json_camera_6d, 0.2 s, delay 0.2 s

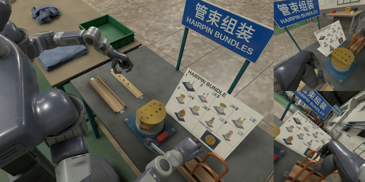R 215 241 777, 36 38 85, 71 -70 2, 30, tips 15 24 124, 21 69 125, 4 69 125, -12 68 122, -28 71 109. L -68 -90 950, 13 90 42, -95 24 -22, 11, tips 18 -29 106, 18 -65 108, 6 -43 74, -10 -40 66, -22 -39 60. Base. Camera 942, 1 -66 -76
{"right": {"position": [0.215, 0.241, 0.777], "rotation": [-0.607, -0.601, 0.519, 0.710, -0.704, 0.016], "gripper": 0.030, "thumb": [0.015, 0.024, 0.124], "index": [0.021, 0.069, 0.125], "middle": [0.004, 0.069, 0.125], "ring": [-0.012, 0.068, 0.122], "little": [-0.028, 0.071, 0.109]}, "left": {"position": [-0.068, -0.090, 0.950], "rotation": [0.293, 0.370, -0.882, -0.947, 0.236, -0.216], "gripper": 0.011, "thumb": [0.018, -0.029, 0.106], "index": [0.018, -0.065, 0.108], "middle": [0.006, -0.043, 0.074], "ring": [-0.010, -0.040, 0.066], "little": [-0.022, -0.039, 0.060]}, "base": [0.000, 0.000, 0.000]}

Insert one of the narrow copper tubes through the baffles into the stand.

{"right": {"position": [0.215, 0.257, 0.794], "rotation": [-0.607, -0.602, 0.519, 0.710, -0.704, 0.016], "gripper": 0.018, "thumb": [0.015, 0.028, 0.124], "index": [0.021, 0.063, 0.125], "middle": [0.004, 0.061, 0.125], "ring": [-0.012, 0.059, 0.122], "little": [-0.028, 0.062, 0.109]}, "left": {"position": [-0.068, -0.090, 0.950], "rotation": [0.293, 0.369, -0.882, -0.947, 0.237, -0.215], "gripper": 0.011, "thumb": [0.018, -0.029, 0.107], "index": [0.018, -0.065, 0.108], "middle": [0.006, -0.043, 0.073], "ring": [-0.010, -0.040, 0.066], "little": [-0.021, -0.039, 0.059]}, "base": [0.000, 0.000, 0.000]}
